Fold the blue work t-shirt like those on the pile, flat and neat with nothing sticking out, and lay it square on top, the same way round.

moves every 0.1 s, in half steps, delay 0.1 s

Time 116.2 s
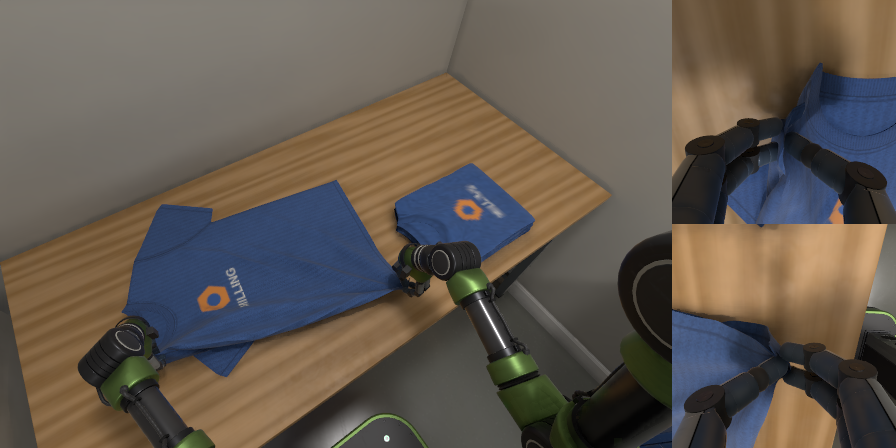C556 R548720351500600500567500426000t500494642i512505644m488505644e587660256 L401723307500600500462500593000t500507642i512491645m488492644e471660232

hold
hold
hold
hold
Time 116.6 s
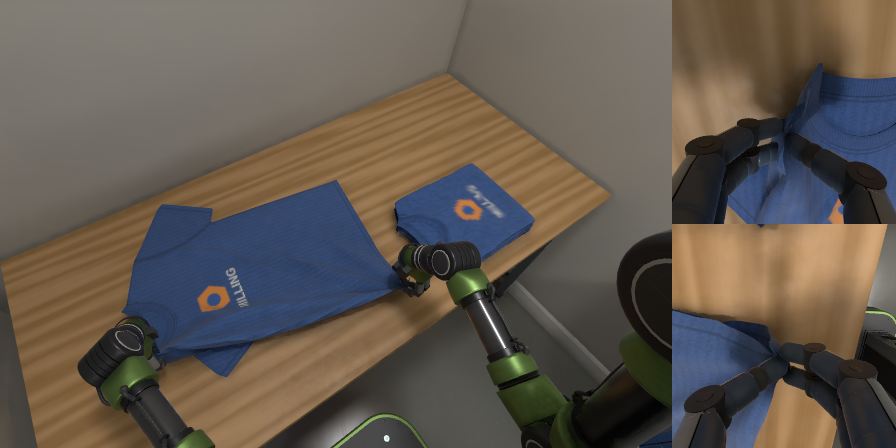C556 R548720351500600500567500426000t500494642i512505644m488505644e587660256 L401723307500600500462500593000t500507642i512491645m488492644e471660232

R502504497500498500500
R502510494498496499500
R505516489498492499500
R507518488498490499500
R508520486498488499500
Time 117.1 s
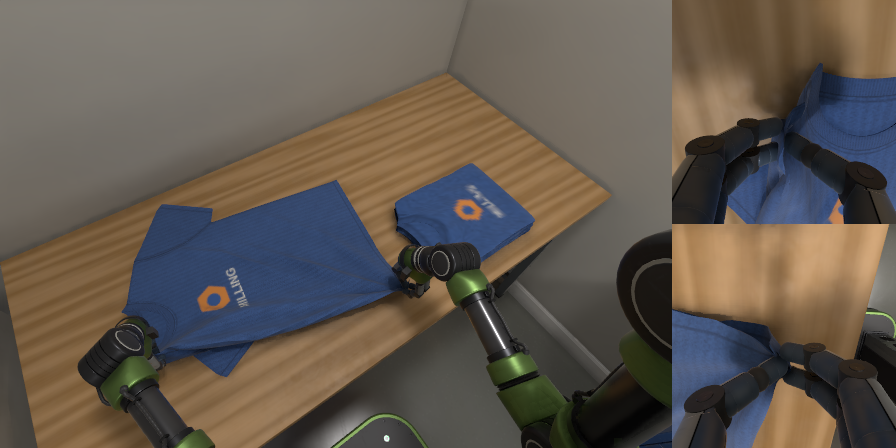C556 R548721350500600500569500427000t500494642i512505644m488505644e587660256 L401723307500600500462500593000t500507642i512491645m488492644e471660232

R508522486498488499500
R508526486497488498500
R507526483497488498500
R507526483497488498500
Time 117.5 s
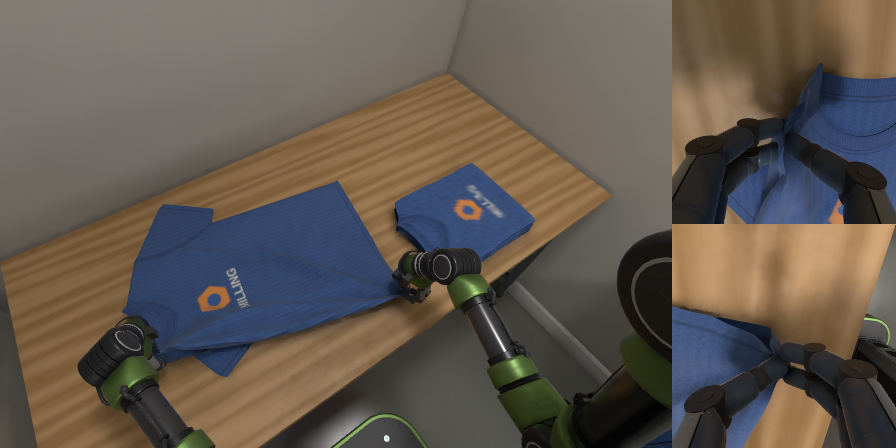C556 R549725348501600499574498432000t500494642i512505644m488505644e587660255 L401723307500600500462500593000t500507642i512491645m488492644e471660232

R507524483497488500500
R508524486497488500500
R508522486498490499500
R507520488498490499500
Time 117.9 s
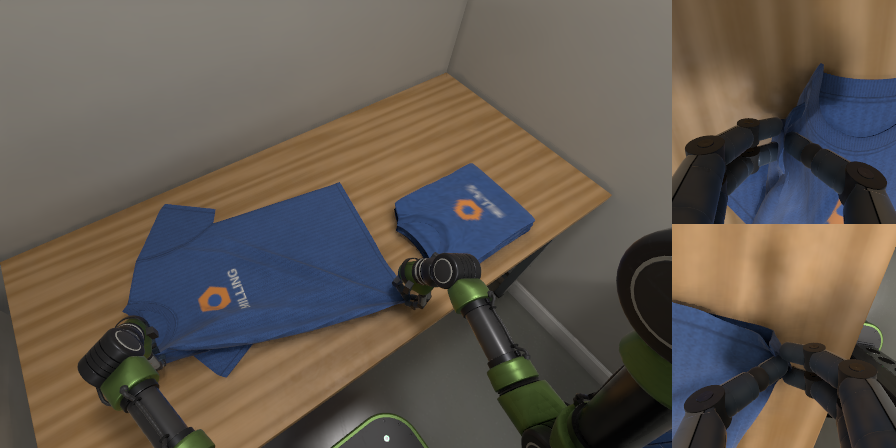C556 R550729346502600497578497438000t500494642i512505644m488505644e586659254 L401723307500600500462500593000t500507642i512491645m488492644e471660232

R505516489498492499500t500521487m500483491
R504510491t500514492i500489494m500489494
R505502494t500501500i500501500m500501500
R506496492t500486503i500514502m500514502
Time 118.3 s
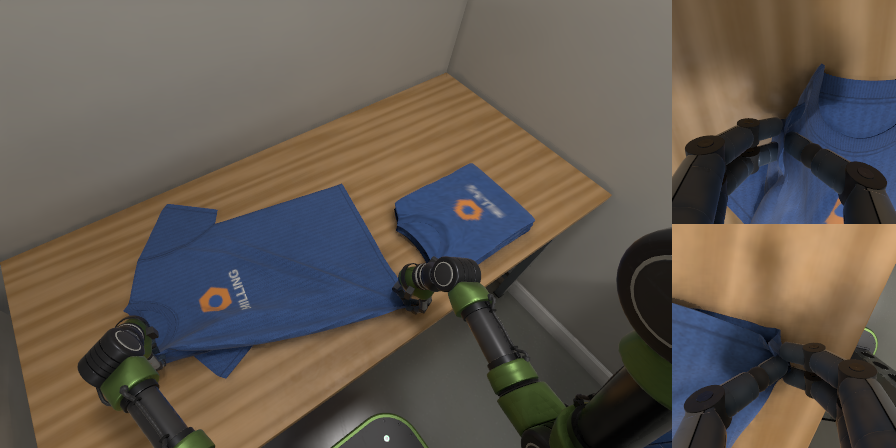C556 R551732344503600496581495442000t500494642i512505644m488505644e586659254 L401723307500600500462500593000t500507642i512491645m488492644e471660232

R506494492t500489504i500510503m500510503
R506490492t500480503i500517502m500517502
R504488495t500493501i500506501m500506501
R501482498t500492500i500508500m500509500
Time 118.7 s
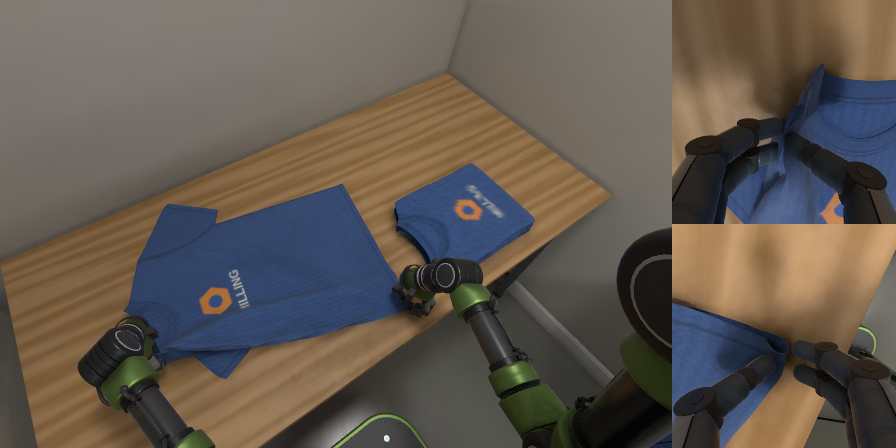C556 R551732343503600496581495442019t500481646i512517647m488517647e586659253 L401723307500600500462500593000t500507642i512491645m488492644e471660232

R502478501500502500500t500498500i500503500m500503500
R499472504500504500500t500495500i500506500m500506500
R497470508502506501500t500497500i500504500m500503500
R495466511502508501500t500494500i500506500m500506500
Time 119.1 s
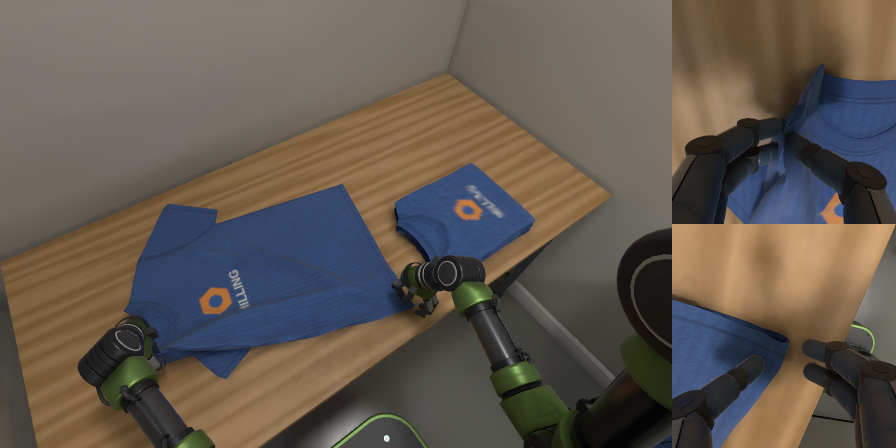C556 R551728343503600496581495441033t500474646i512524647m488524647e586659252 L401723307500600500462500593000t500507642i512491645m488492644e471660232

R492468514502510501500t500497500i500503500m500503500
R491472519502510501500t500494500i500506500m500507500
R489476522502512501500t500497500i500503500m500503500
R487482525503512500500t500493500i500508500m500508500
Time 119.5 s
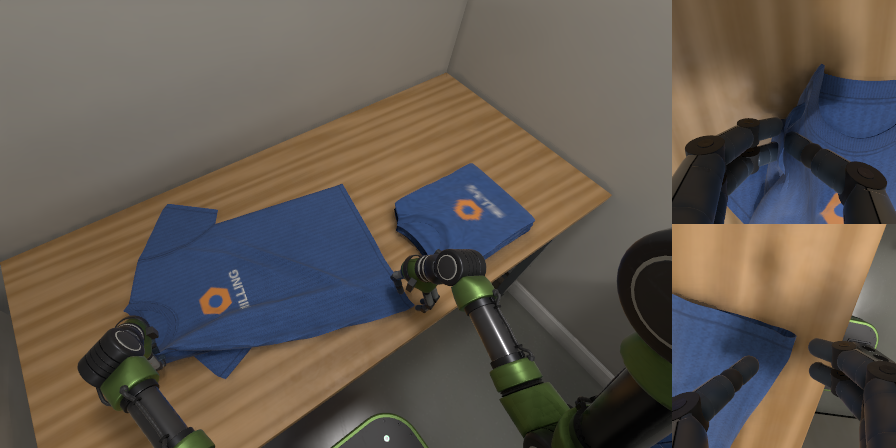C556 R550723345502600497578496437044t500469646i512530647m488530647e587659253 L401723307500600500462500593000t500507642i512491645m488492644e471660232

R483484530503514500500t500497500i500503500m500503500
R480488537504514501500t500492500i500509500m500509500
R478490541503516502500t500497500i500503500m500503500
R475492544503516502500t500491500i500509500m500509500
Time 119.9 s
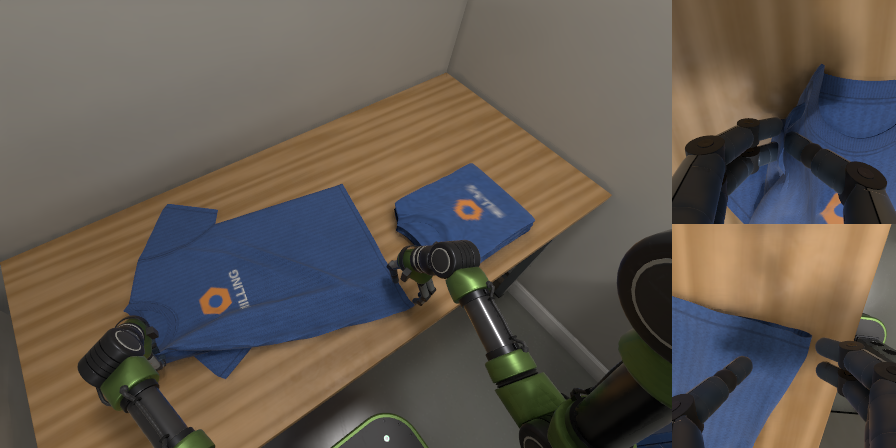C556 R547720351502600498573497431056t500463646i512536647m488536647e586660257 L401723307500600500462500593000t500507642i512491645m488492644e471660232

R473492547502516501500t500496500i500503500m500503500
R475494548502516501500t500491500i500509500m500509500
R476496547502516501500t500496500i500504500m500504500
R477496542502514501500t500493500i500508500m500508500
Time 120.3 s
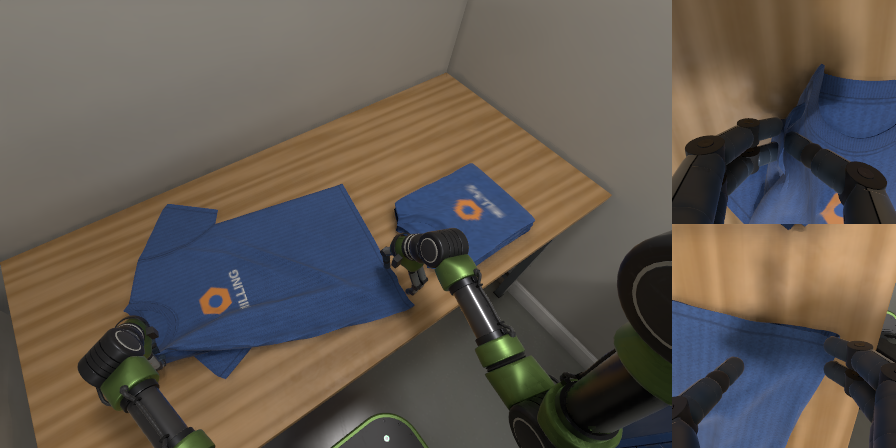C556 R543719358501600499566499425071t500455646i512543647m488543647e584662265 L401723307500600500462500593000t500507642i512491645m488492644e471660232

R479498536502512501500i500505499m500505499
R487498525502508501500
R493498512
hold
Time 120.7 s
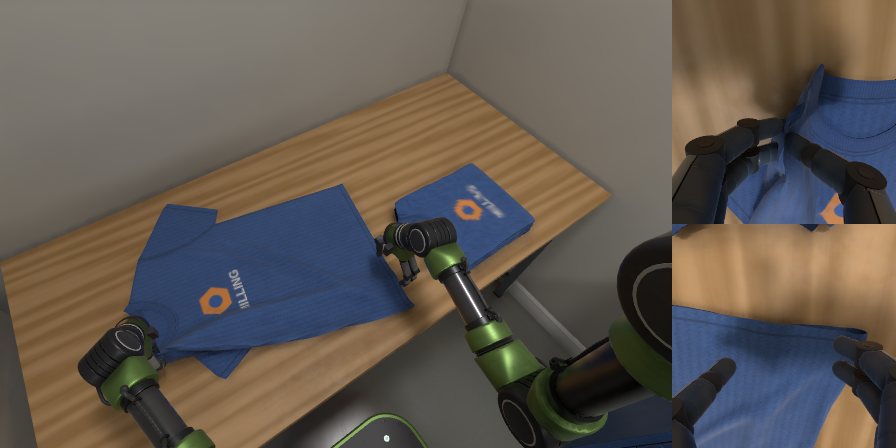C556 R539719365500600499560499420084t500449646i512550647m488550647e582663271 L401723307500600500462500593000t500507642i512491645m488492644e471660232

hold
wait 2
R500506497
R499514494
R498522493500502500500
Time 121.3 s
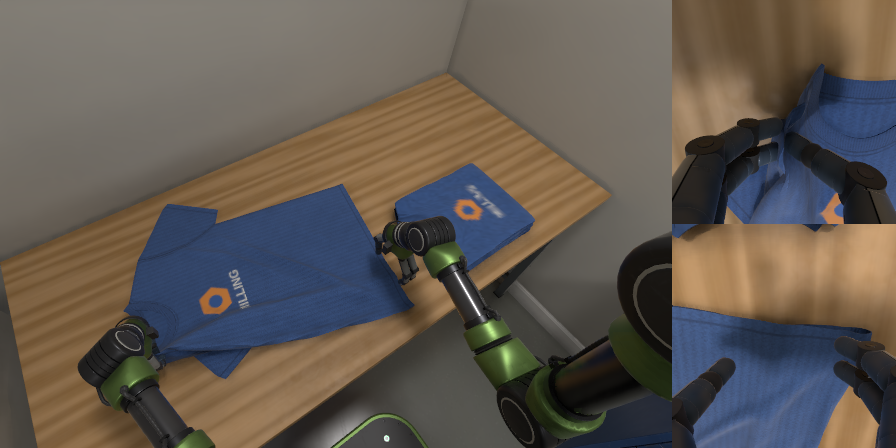C556 R539719366500600500560500420085t500449646i512550646m488550646e582663271 L401723307500600500462500593000t500507642i512491645m488492644e471660232

R499526492
R497530490
R497532490501502498500
R495534489
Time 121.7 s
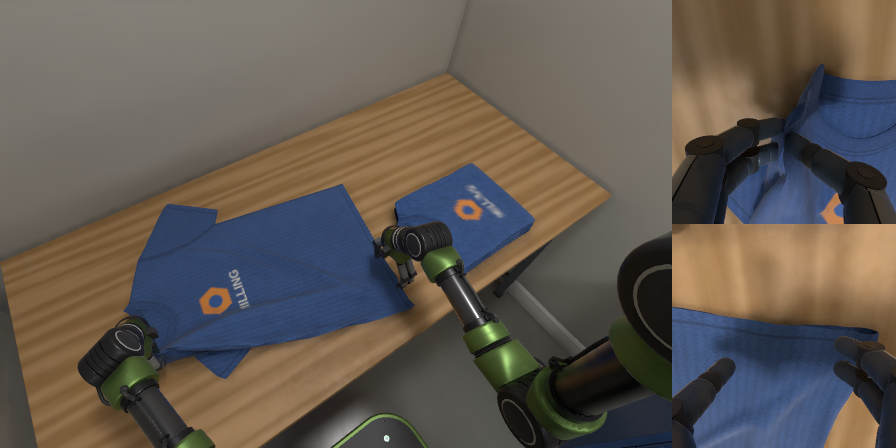C556 R538723365500600500559500419085t500449646i512550646m488550646e583662271 L401723307500600500462500593000t500507642i512491645m488492644e471660232

R495532489500502500500
R495532489500502500500
R497530490
R498526493500502500500
